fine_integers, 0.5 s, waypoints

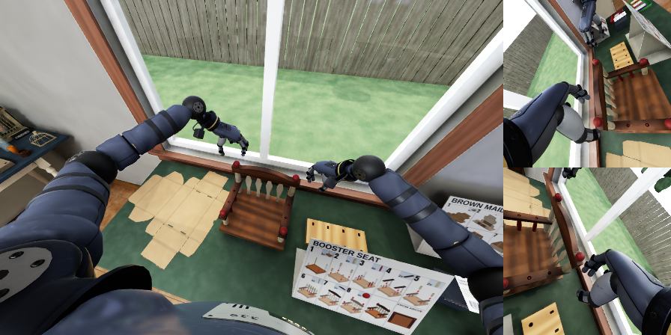R 555 -126 339, 0 0 -100, 76 65 1, 35, tips 15 21 124, 24 71 125, 6 72 125, -10 40 66, -22 39 59. L 586 215 395, 1 0 -100, -34 94 0, 66, tips 15 -7 125, 24 -88 125, 6 -88 125, -10 -40 66, -21 -39 59. Base. Head 14 49. Camera 126 18 878, 63 16 -76, 25 -97 0
55460,-12612,33927,13044,28567,86,3527,1460,2116,12430,2436,7126,12488,584,7159,12496,-981,4017,6617,-2151,3886,5937,58562,21508,39511,-5361,30898,-41,6595,1511,-662,12469,2401,-8756,12516,648,-8757,12521,-977,-3994,6618,-2135,-3894,5943,0,0,0,2509,8609

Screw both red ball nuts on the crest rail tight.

50186,-19782,29126,13044,28612,39,6593,1458,465,12431,2418,8921,12492,585,8949,12498,-985,4009,6620,-2129,3889,5941,54938,21604,41409,-5368,30944,-77,7031,1521,-391,12455,2398,-8942,12503,644,-8956,12512,-983,-3986,6565,-2066,-3906,5899,-1,0,-1,2526,8608
